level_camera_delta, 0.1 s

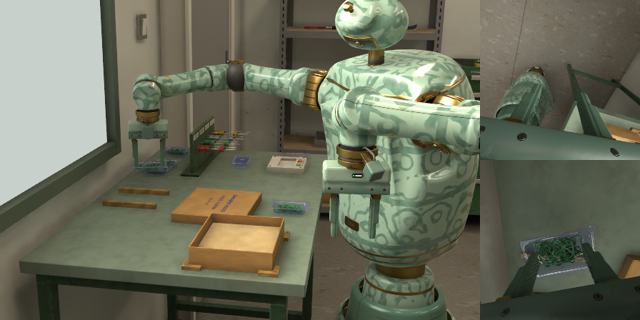R -261 482 1784, 0 100 0, 99 0 12, 64. L 200 405 1044, 0 100 1, -100 0 8, 54. Base. Camera 1367, 0 26 97, 100 0 0

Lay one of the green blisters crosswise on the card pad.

R527499438500481499503 L500500500 B500500500
